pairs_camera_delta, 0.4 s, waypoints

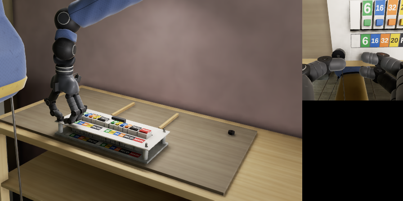R -316 70 1276, -9 94 34, 85 25 -46, 26, tips 0 -24 158, 15 25 160, -15 24 160. Base. Camera 598, 8 -94 -33

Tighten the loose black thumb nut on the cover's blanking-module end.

position x=+10 y=-7 z=+18 rotation rx=-0.4 ry=-3.6 rz=-1.9 grip=+6 thumb thumb_x=+0 thumb_y=-5 thumb_z=+4 index index_x=+0 index_y=+0 index_z=+0 middle middle_x=+0 middle_y=+0 middle_z=+0 | base forward=+0 left=+0 turn_left=+0.0
